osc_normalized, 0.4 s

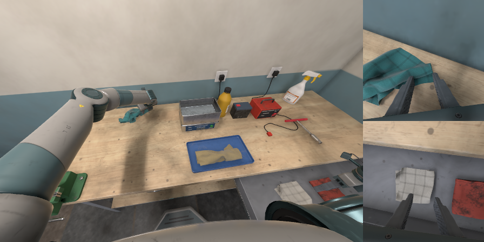R 187 -744 891, 0 14 -99, 0 -99 -14, 50. L 864 168 921, 47 29 -83, 52 -85 0, 45. Base. Head -8 48. Camera 133 -15 1581, 66 -9 -75, -14 -99 0

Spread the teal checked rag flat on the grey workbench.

[0.000, 0.000, 0.000, 0.000, 0.000, 0.000, 0.22, -0.001, 0.007, -0.012, 0.000, 0.000, 0.000, 0.30, 0.000, 0.000, 0.000, 0.000, 0.000]
